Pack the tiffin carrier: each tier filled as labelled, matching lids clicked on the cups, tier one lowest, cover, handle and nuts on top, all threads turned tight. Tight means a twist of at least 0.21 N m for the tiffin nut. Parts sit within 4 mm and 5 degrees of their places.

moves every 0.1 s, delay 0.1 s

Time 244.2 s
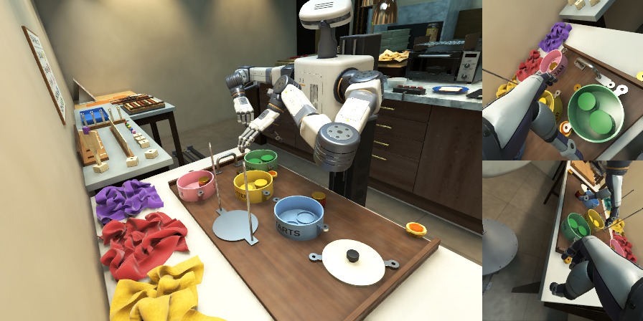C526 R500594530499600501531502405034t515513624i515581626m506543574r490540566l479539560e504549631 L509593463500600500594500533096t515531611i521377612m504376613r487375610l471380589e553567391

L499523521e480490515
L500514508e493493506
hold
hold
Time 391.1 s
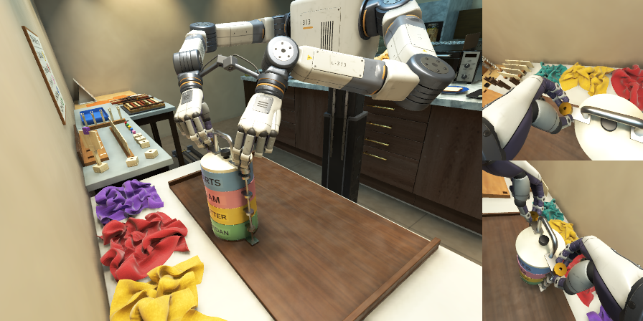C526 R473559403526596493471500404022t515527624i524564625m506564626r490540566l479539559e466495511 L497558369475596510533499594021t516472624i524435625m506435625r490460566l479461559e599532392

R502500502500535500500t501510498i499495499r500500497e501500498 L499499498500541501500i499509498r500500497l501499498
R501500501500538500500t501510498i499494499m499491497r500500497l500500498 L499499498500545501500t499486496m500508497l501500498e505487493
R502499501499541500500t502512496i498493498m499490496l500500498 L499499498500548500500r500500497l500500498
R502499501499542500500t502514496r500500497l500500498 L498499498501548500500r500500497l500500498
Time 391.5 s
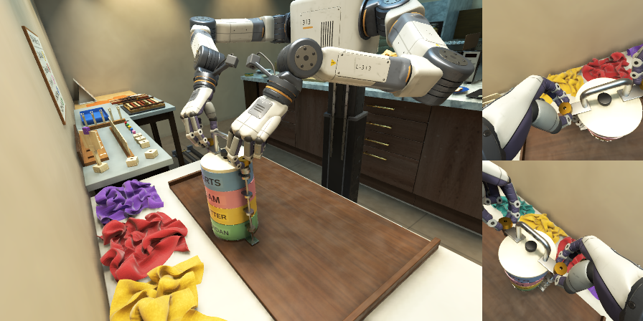C526 R473559404520596482431500427020t515530624i524564625m506565625r490540562l479539556e466492510 L497558369484596521578499562020t516470624i524436626m506435625r490460562l479460556e604529389

R502500501500542500500t502512496m500491497r500500497l500501498 L498499498501548501500
R502499501500539500500t501513496i499493498l500501498 L498500498501546501500r500499497l500499498
R502499500500536500500t500509498i500495499m500493498r500501498l500501498 L498499499500544500500
R502499500500525500500l500501498e515500479 L499499500500531500500
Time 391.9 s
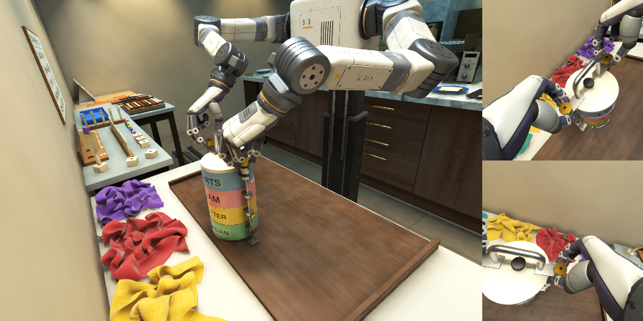C526 R473559404507596473403500474020t515529624i523564625m506564625r490540559l479540553e472492501 L497558369500596528600499503020t516471624i524436626m506436625r490460559l479460553e593524390

Rr500501499 L500499500500515500500r500499498l500499498
Rt502510497r499501499l500501499 Lt499487497i498507498m500506498
Ri499497499 L501499500t499489497i499506498r500499499
Lt499488497r500498499
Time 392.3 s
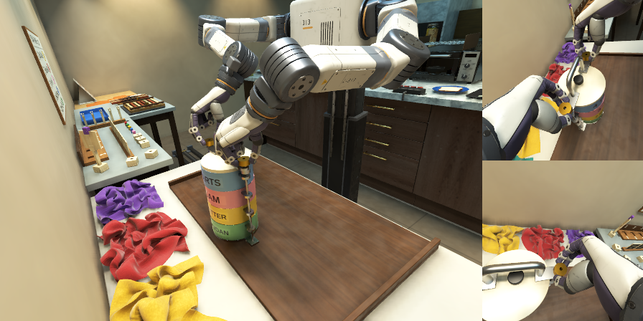C526 R473559404501596472400500496020t514528624i524563625m506564626r490541557l478541551e476493496 L496558368507596527597500476020t516471624i524436626m506436625r490459557l478459551e582519393

Rr500501499 Lt499489497
Lt499490497i499506498m500505498
R501499501 L501499500
L501498500
hold
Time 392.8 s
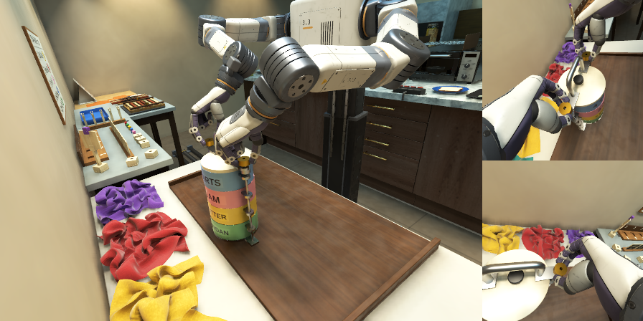C526 R474559404501596473400500496020t515529624i524564625m506564626r490542556l478542551e476493496 L496558368507596527597499476020t515471624i524436625m507435625r490457556l478458551e582519393

hold
R501499500500499500500t501506499i500497499m500496498r500501500 L502498500500498500500t499494499i499504499m500504499
R501498500500495500500t500501500i500499500m500499500r500501500 L502498500500494501500t500499500i500501500m500501500
R500498500500483500500t500498500i500502500m500502500r500499500 L503498500500479500500t500502500i500498500m500498500
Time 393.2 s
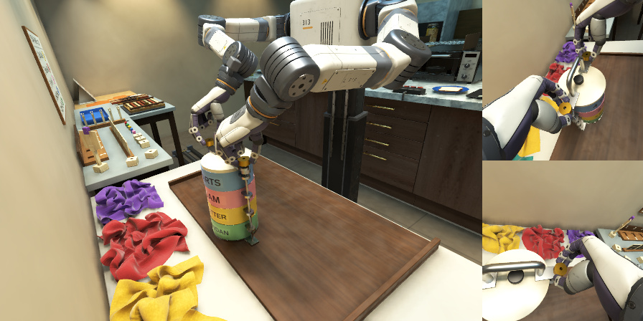C526 R473559404501596473400500495021t515528624i524564625m506564626r490542556l478542551e476492496 L496558368507596527598499478021t515471624i524435626m507435625r490457556l478458551e583519392

R500499500500470500500t500497500i500504500m500503500r500499500 L504499501500464500500t500503500i500497500m500497500
R499500501500461500500m500503500e480498532 L505500502500454500500
R498500501500458500500 L504500503500451501500e538526499
R497500500500459500500t500500499 L502500503500451501500e520534510
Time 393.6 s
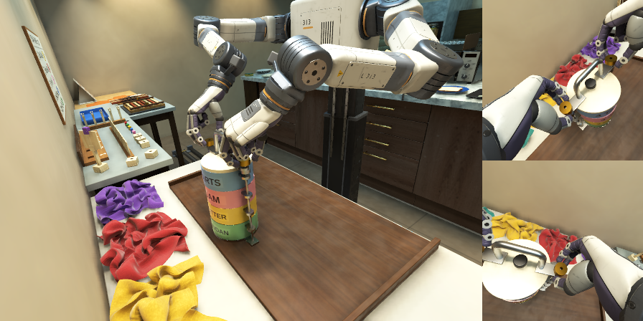C526 R474558404512596476410500456027t515525624i524567625m506568626r490542556l478542551e470492503 L497558369494596526597499525027t515474624i525431626m507431626r490457556l478458551e597525389

R498500499500460499500t500501500 L501500502500452500500m500500499e504535516
R498500499500461499500e494500512 L501500501501453500500
R498499499500463499500r500500501l500499501 L501500501500456500500m500501499
R498499498499466500500t500499500r500498503l500499504 L501501501500459500500i500501499
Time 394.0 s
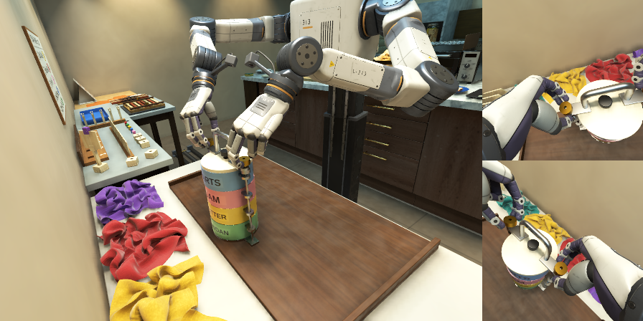C526 R473558404523596486446501416027t515526624i524568625m506568626r490542556l478542551e466492511 L497558369479596518563500578028t515474624i525431626m507431625r490457556l478458551e602537393

R499500498499467500500t500499500m500500499r500499506l500499503 L500501502500460500500
R498501499499467500500i500501500l501498506 L500501502500460499500
R499501499500471500500r500500503l500500503 L499500503500466499500
R500501500500482500500r500500502l500500503 L499500502500480499500
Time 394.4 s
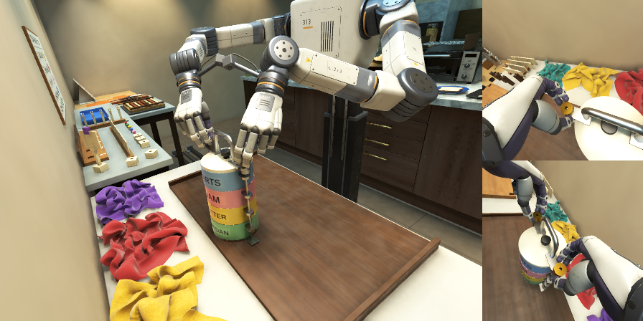C526 R473558404527596497486500401028t515525624i524568625m506568625r490540562l478539556e466500511 L497558369472596504514500599027t515474624i525432625m507431625r490457556l478458551e594540398

Rr500500502l500500502 Li500500501
R501499500r500500502l501499502
Rr500500502l501500501 L501500500
Rr500500502l501500501
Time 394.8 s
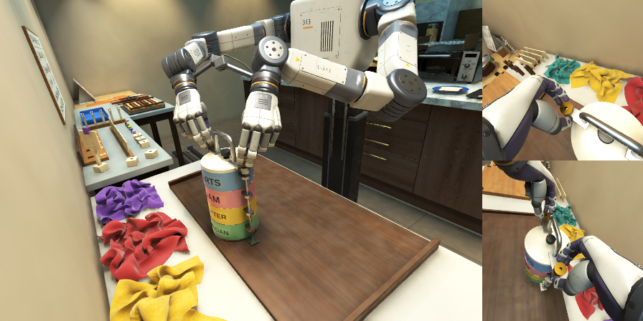C526 R473558404528596500497500400028t515525624i524569625m506568625r490540564l478539559e467504509 L497558369472596501503500600028t515474624i525432626m507431625r490457556l478458551e590541400

hold
L499501500
R499501500 L499501500
L499501500i500499500r500501501l500500501
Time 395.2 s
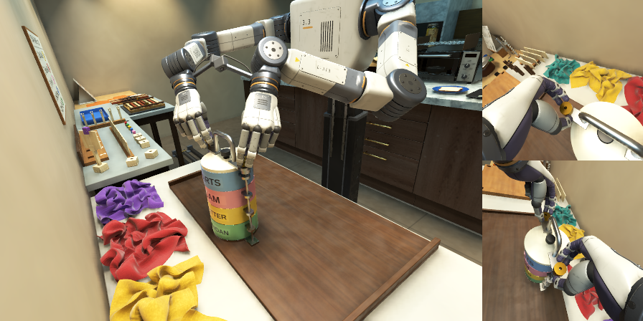C526 R473558404528596500497500400028t515525624i524569625m506568625r490540566l479539560e467504509 L497558370473596501503500600027t515474624i525432626m507431625r490457556l478458551e589541400

Li499500499r500502504l500501504
Ll500501503
Lr500502506l501502505
Rt500502500i500498500m500498500 Lt500498500i500502500m500502500r500501507l501502506
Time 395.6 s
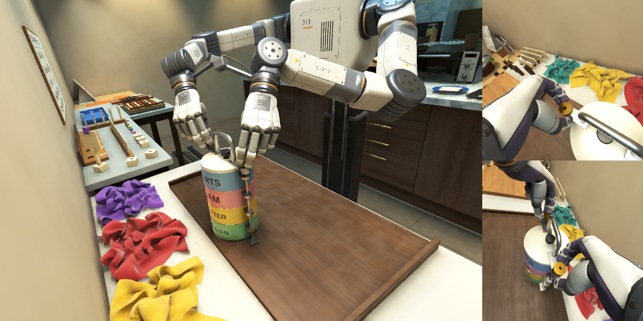C526 R473558404528596500497500400028t515525624i524569625m506568625r490540566l479539560e467504509 L497558369473596501503500600027t515474624i524432625m507431625r490459559l478459554e589541400

R501500500500501500500t500504500i500495500m500496500 L500500500500501500500t500495500i500504500m500509500
R501500500500502500500m500496500 L500500499500503500500m500504500
R500500501500511500500t500504500i500495500m500496500 L500500499500513500500t500496500i500499500m500499500
R500500502500523501500t500501500i499499500m500499500e493476510 L499500499500527500500t500496499i499501500m499501499
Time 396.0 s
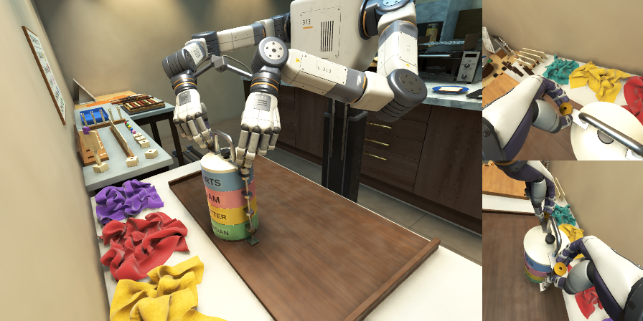C526 R473559404527596499495501400023t515528624i524565626m506566625r490540566l479539560e467504509 L497558369473596502506500600022t515472625i524434625m507435626r490460566l479461560e590541400

R501500503500531501500t501507498i499497499m500497499r500500499l500500499 L500500498500537500500t501490497i499504499m499505498r500500498l500499498e527495486
R502500502500533500500t501513496i498494498m500494497r500500497l500500497e498471505 L501500497500539501500t501486495i499507498m499509497r500500497l501500497
R502500502500533499500t502514496i498491497m500492497e499488503 L500499496500539501500t500486496i499507498
R501501502500536499500t502513496i498490497m500491497r500500497e500505500 L500499497500542501500i499507498m500508497r500500497l501499497
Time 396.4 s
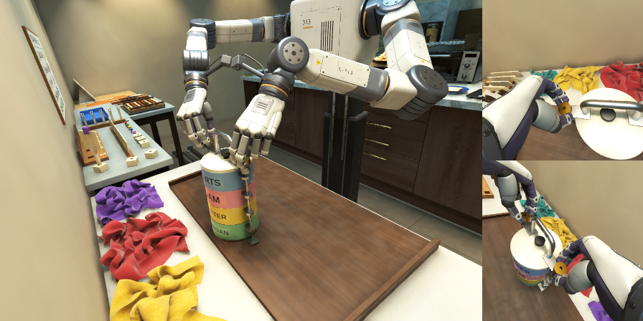C526 R473559404524596489456500410020t514530624i524565626m506565625r490540564l479539558e465493512 L497558369477596514551500586020t517470624i524435625m506435625r490460564l479461557e598539396

R501500501500540500500r500500497l501501498 L499499497500547500500t498486496r500500497l501500497
R501500501500544500500l501501498 L499499497500551500500
R502499500499544501500m499493497r500500497l501501498 L498499496500552501500r500500497l500500498
R502499500499543500500t502513496r500500497l500500498 L498499497501551501500
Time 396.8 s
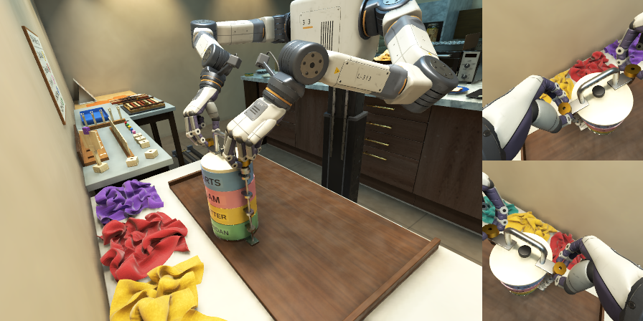C526 R473559404515596477417500445019t514530624i524565625m507563625r490540561l479540555e467494509 L497558369490596525592499540019t517470624i523436625m506435625r491460560l480461554e600534392

R502499500500541500500e519499469 L497499497501548501500
R502500499500536500500t503514496m500495498r500501497l500500498 L497499498500543501500t497486496r499499498l500499498
R501499499501523500500 L498499499500528501500
R500500500500510500500
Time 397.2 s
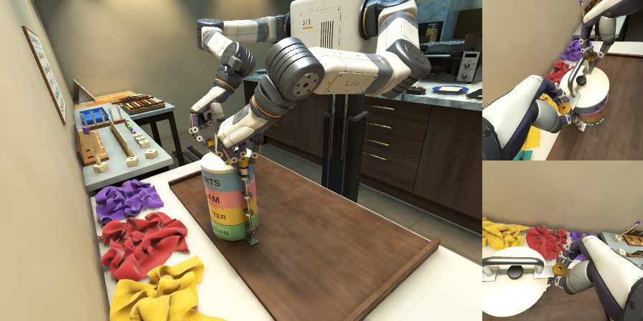C526 R474559404502596472400500493019t514530624i523564625m506562624r491541558l479540553e474495498 L496558368505596527598500480019t516470624i523436625m506435625r490459558l479460553e584524393

Rm500496499r499501499l500501499 Lr500499498l500499499
Lt497490497i500503499m500505498
Lr500499499l500499499
Rt502508498i500496499m500498499 Lt499495499i500502500m500503500
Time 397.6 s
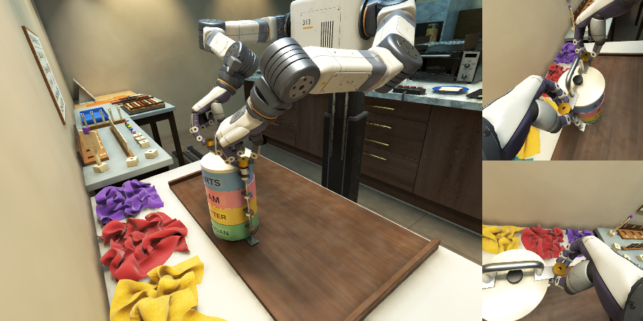C526 R474559404501596472400500497019t514529624i523564625m506562624r490542557l478541552e475495496 L496558369507596527597500476020t515470624i524436625m506435625r490458556l478459551e580521394

R500499498501498500500t499500500i500499500m500500499r501500500l500499500 L500499499500498500500t501500500i499500500m500501500r500501501l500501501
R499499498501490500500t500498500i500502500m500502500 L501500499499488500500t501502500i500498500m500498500l500501501
R499500498500476500500t500498500i500503500m500503500 L502500499499472500500t500502500i500497500e538522490
R499500499500465499500 L503501500500459500500i500498500e546531493
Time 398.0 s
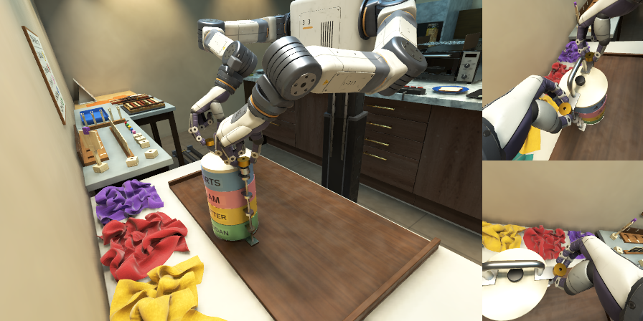C526 R473558404503596473401500489023t513526624i524565625m506564624r491542557l478541552e475495497 L496558368504596527599500485023t516472624i524434625m506433625r490459557l478459552e583523394

R498500500500458499500i500502500 L504500502501450500500t500501500e539539503
R498500500500456500500 L503500503501447500500e528537509
R498501500500456500500 L502499502500448501500
R498501500500458499500e492498517 L501499502500451501500e508512504
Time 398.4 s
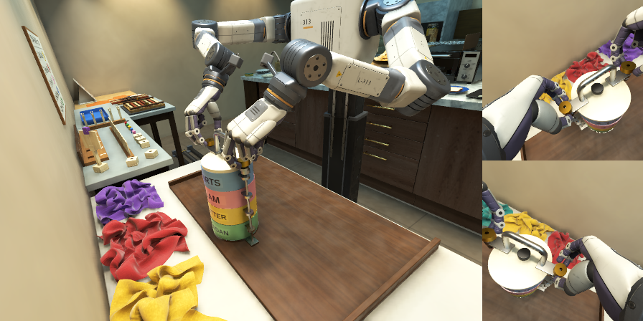C526 R474558404517596479421500438026t514526624i524568625m506566624r491542557l478540552e468495508 L497558369487596524587500549026t516473624i524432625m506432625r490459557l478459552e598536394

R498500499499461499500 L501500502500454500500e496513509
R498499498499464499500m500501500r499499502l501500502 L501500501501456500500i500501499
R498500498499465500500t501500500r499500503l501499503 L500501502500458500500
R498500498499466500500m500501501r499500503l501499503 L499500502500459500500i499502499
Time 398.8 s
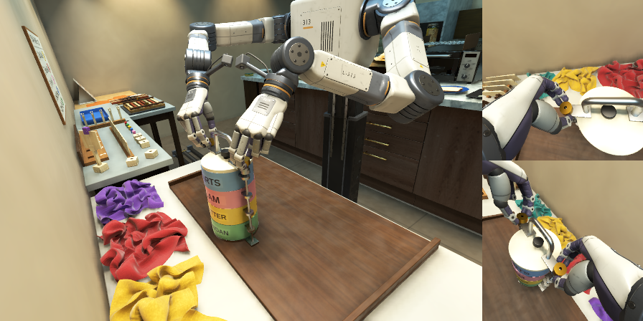C526 R473558404526596490462501408026t514526624i524568625m506566624r490541558l479540553e465496513 L497558369475596512544500590026t516473624i524432625m506432625r490459557l478459552e598542397

R499501499499469500500r500500502 L499501503500464499500i500501500
R500501499500480500500r500500502l500500502 L499500501500477499500i500500501
Rr500500502
Rm500501500r500499503l500500502
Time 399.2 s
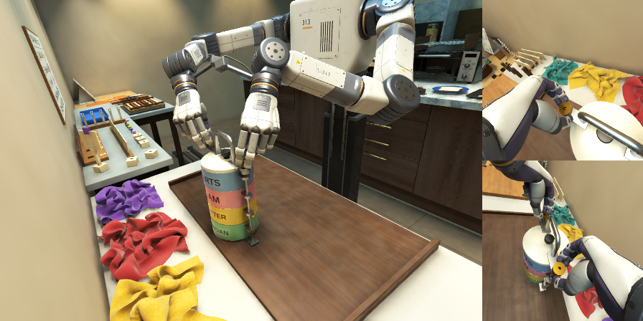C526 R473559403528596499495500400026t515526624i524568625m506567625r490541561l479539556e467505510 L496558369472596501505501600026t516473624i524433625m506432625r490459557l478459552e589544402

R502499500t500499500r500499503l500500502 Lt500501500r500500503l501501502
Ri500501500r500499503 L500500501
Rl500500502 Lr500500502
Rt500504500i500495500m500495500r500500502l501500502 Lt499495500i500505500m500505500r500500507l500501506
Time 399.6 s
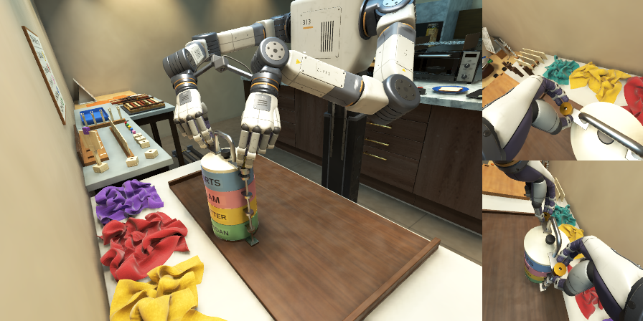C526 R473558403527596499495500400028t515525624i524568625m506568625r490540564l478539558e467505509 L497558369473596501505501600027t516474624i524433625m506432625r490459560l479460554e588544402

R500500500500501500500t500509500i500495500 L500500500501501500500
R501500501500505500500t500504500i500495500 L500500500501506500500i500503500
R501500501500516500500t500498500i500499500m501495500 L500500499500519500500t500497499m500501499
R501500502500527500500t501504499i500497499m500498499e494475510 L500501499500532501500t501491497i499505498m500504498r500500498l501499499e525496487
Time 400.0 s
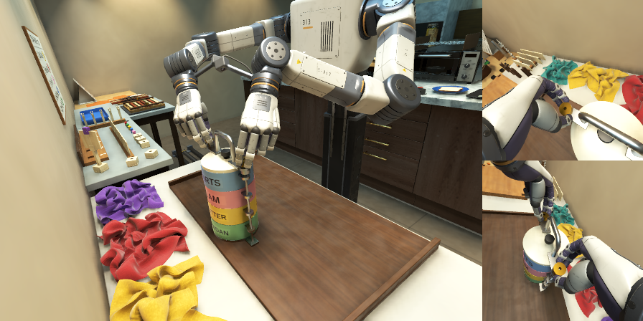C526 R473558404527596498491500400022t514528625i524565626m506564626r490540566l479539559e467504510 L497558369473596503510500600022t515472625i524435626m506435626r490460566l478461559e588544402

R501500502500533500500t502511497i499494498m500496498r500501498l500500498 L501500498500539501500t501486496i499508498m500507497r500500497l501499497
R502500502500533500500t503518496i499492498m499493497r500500497e497484504 L501500497500540501500t500485495m500508497
R502500502500534500500m500493497l500500497e499502501 L500500497500541500500i499507498r500500497l501500497e512495492
R502500501500539500500i499492498m500492497r500500497 L499500497500545500500i499508498m500508497r500500497l500500498e508487489
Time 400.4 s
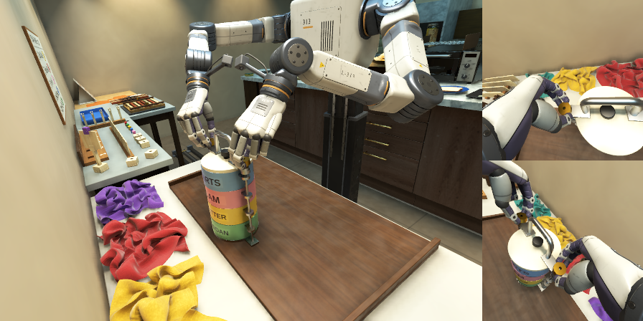C526 R473559404524596487451500413020t514529624i524564626m506564625r490540564l479539558e465496513 L496558369477596516557500582019t517470624i524436626m506435625r490460563l479460557e597542398

R502500501500544500500t503514496i498491497r500500497l501501498 L499500497500550500500t499486496l500500498
R503500500500545500500l501501498 L499500497500553501500i499507498r500500497l500500498
R503500499500545500500r500500497l501501498 L499500498501553501500
R502499499500542500500 L498500498501550501500r500499497l500499498
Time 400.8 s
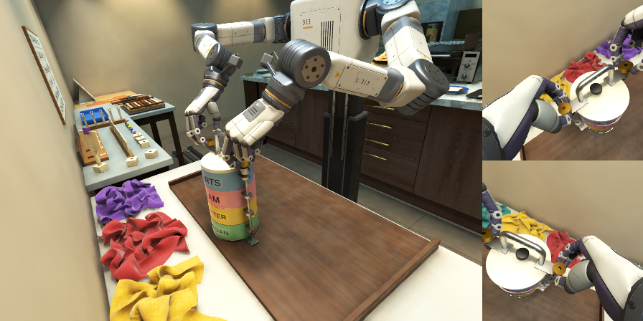C526 R473559404513596476412500453020t514529624i524564625m506563625r490540561l479540555e467497509 L496558369493596526596500529019t516470624i524437625m506435625r490460560l479460554e597536394

R502499499500539500500t504516495r500501497l500500498 L498500499500545500500
R502499499500529500500 L498500500500534500500
R501499499500516500500i499492498l500500498 L499499500500519500500r499499498l500499498
Rr499501498
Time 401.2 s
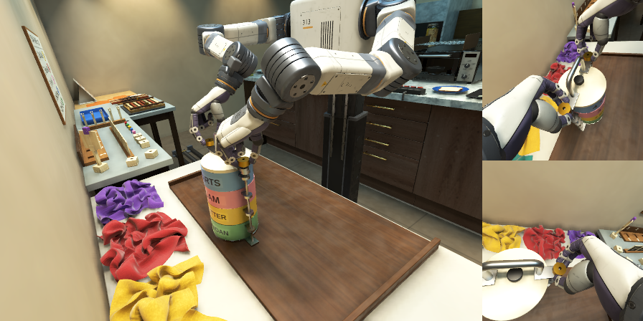C526 R474559404501596472400500496020t514529624i523564625m506563625r491541558l479541553e474499498 L496558368507596527597500476019t516470624i524437625m506435625r490459558l478459552e581524395

hold
R501499499501501500500r499501499l500501499
hold
hold
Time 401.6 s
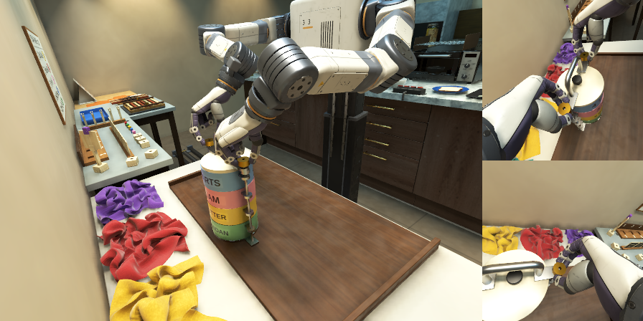C526 R474559404500596472400499499019t514529624i524564626m506563625r490542556l478541552e475499497 L496558369508596527596500474019t516470624i524437625m506435625r490458556l478459551e578521396

Rr500501499
hold
L501499500
L501498499
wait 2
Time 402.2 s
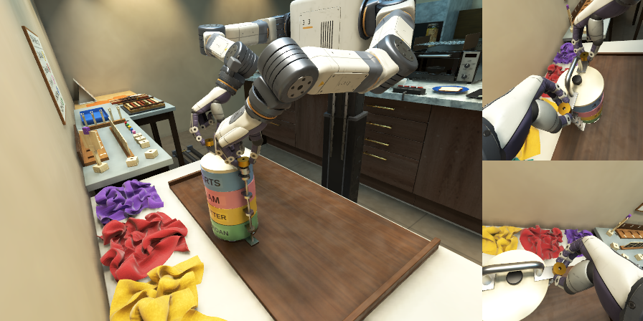C526 R473559404500596472400499499019t514529624i524564626m506563625r490542556l478542551e475499496 L496558368508596527596500474019t516470624i524437625m506435625r490458556l478459551e579522395

hold
R501499499500498499500t502508498i499496499m500497499 L501499499500498501500t500493498i499503499m500504499r500499500
R500499498500495499500t501500500i500499500m500499500e498496502 L502499499500494501500t501500500i500501500m500501500r500500499
R499499498500484499500t500498500i500502500m500502500 L503499499500480500500t500502500i500498500m500498500r500501500
R499499498500472500500t500496500i500504500m500504500 L503499499500466500500t500503500i500497500m500497500r500501500
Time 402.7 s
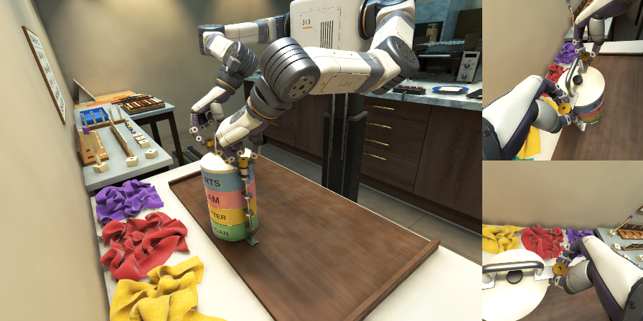C526 R473559404501596473400500496021t515528624i523565626m506563625r490542556l478542551e475499497 L496558368506596527597500477020t516471624i524436625m506434625r490458556l478459551e580523395

R499500500500461500500e480498532 L504500501500455500500e544538498
R499500500500456500500 L504500502500449500500r500499500e537536504
R497500500500455499500t500500499 L503500502501447500500e527530507
R498501500500457499500t500501500e489499522 L501500502501449501500
